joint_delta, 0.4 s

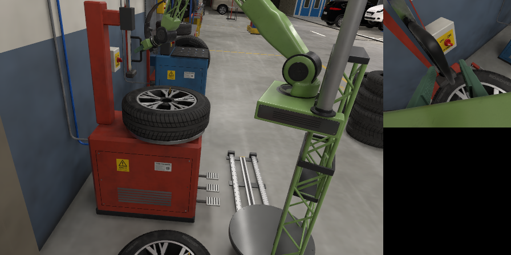R joints 6 45 112 1 -37 -1, 1004 -108 1161, 86 -10 -50, -12 -99 0, 52. Torso joints 855. Base. Camera -6 1247 1500, 37 -81 -45, -89 -44 6

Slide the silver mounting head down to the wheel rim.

R500500500500500500460
